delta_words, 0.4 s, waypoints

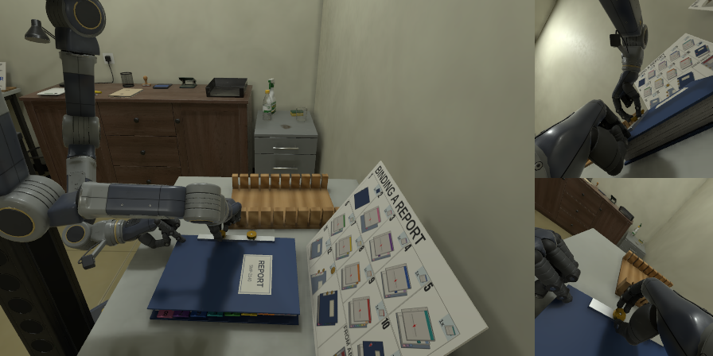R -114 500 629, 2 98 17, 11 -17 98, 17, tips 15 30 123, 24 63 125, 6 62 124, -10 41 57, -22 41 52. L -219 520 622, 81 58 12, -57 82 -10, 0, tips 21 -44 80, 17 -48 125, 6 -43 74, -10 -40 66, -22 -39 60. Base. Camera 561, 0 48 88, 100 -1 0

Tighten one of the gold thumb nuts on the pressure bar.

R down 1 cw 16 close 15t503525491i498488496m500491496r499500500l500500500 L right 2 down 7 away 3 tipleft 1t500500500i503516493m500500500r500500500l500500500 B500500500
